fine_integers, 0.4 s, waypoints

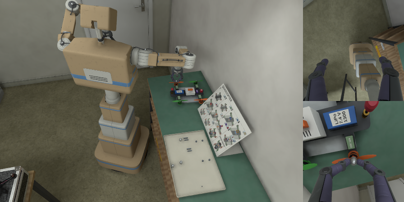R 297 -475 79, 0 0 -100, -8 100 0, 13, tips 0 -15 145, 0 15 146. L 383 143 280, 0 0 -100, 0 -100 0, 126, tips 0 75 146, 0 -74 147. Base. Camera -1005 -602 1293, 64 17 -75, 25 -97 -1
29732,-47468,7929,1205,-31386,36,1301,0,-1510,14545,0,1450,14585,38336,14347,27986,-31394,4,11,12610,0,7454,14602,0,-7406,14654,0,0,0

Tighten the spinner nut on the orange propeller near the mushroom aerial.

29714,-47436,8427,1190,-31404,64,2084,0,-1987,14572,0,1934,14608,38335,14363,27980,-31392,4,-8,12610,0,7454,14602,0,-7406,14654,-1,1,0
